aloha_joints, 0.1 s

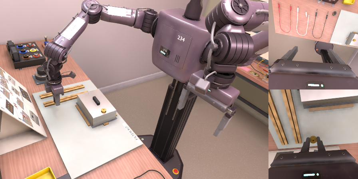R joints 98 36 -125 70 -63 16 -47, 578 -297 87, 0 0 -100, 11 99 0, 24. L joints -11 141 24 102 -82 49 122, 433 341 429, 0 0 -100, 0 -100 0, 110. Torso joints 788. Base. Camera 870 486 789, -59 -55 -59, -74 65 14
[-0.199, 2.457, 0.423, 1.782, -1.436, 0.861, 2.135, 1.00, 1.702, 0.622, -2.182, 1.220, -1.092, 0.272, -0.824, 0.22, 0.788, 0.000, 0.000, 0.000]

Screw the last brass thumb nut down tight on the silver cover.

[-0.199, 2.457, 0.423, 1.781, -1.435, 0.860, 2.135, 1.00, 1.819, 0.691, -2.204, 1.374, -1.136, 0.272, -0.994, 0.00, 0.788, 0.000, 0.000, 0.000]
